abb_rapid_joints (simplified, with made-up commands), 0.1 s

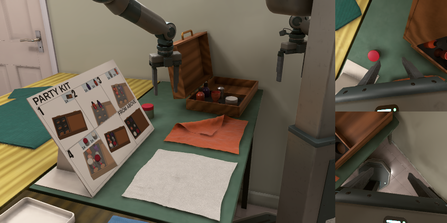R joints 1 27 -23 128 28 -115 38, 372 -239 131, 0 0 -100, 0 -100 0, 128. L joints 69 63 -112 117 54 -58 68, 438 362 123, 7 0 -100, 1 -100 0, 79. Torso joints 944. Base. Camera -759 732 558, 88 -28 -39, -31 -95 -3
T_ROB_R: MoveAbsJ [1.4,26.7,-23.0,128.0,27.9,-115.3,37.7], v10, fine, tool0;
T_ROB_R: g_MoveTo 128.0;
T_ROB_L: MoveAbsJ [68.6,62.7,-112.2,117.4,54.3,-58.2,68.1], v10, fine, tool0;
T_ROB_L: g_MoveTo 79.1;
Set_torso [944.0];
Set_base [0.0,0.0,0.0];

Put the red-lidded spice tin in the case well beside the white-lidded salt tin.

T_ROB_L: MoveAbsJ [71.2,66.5,-112.2,109.6,65.3,-55.9,52.9], v400, fine, tool0;
